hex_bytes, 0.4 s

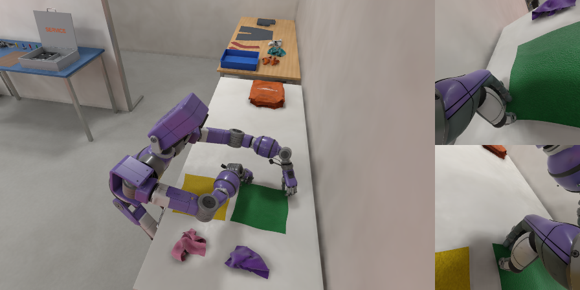R 169 1137 975, 0 100 0, 72 0 70, 24, tips 15 27 124, 21 66 125, 4 66 125, -13 67 122. L 406 1137 914, 0 100 0, -30 0 95, 24, tips 15 -27 124, 21 -67 125, 4 -66 125, -13 -67 122. Base. Camera 1956, 1 66 75, 100 -2 0

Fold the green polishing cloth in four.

7FF800834800800800BFA8008008008008008008008008008008008007FE800834800800800BF6800800800800800800800800800800800800800800800
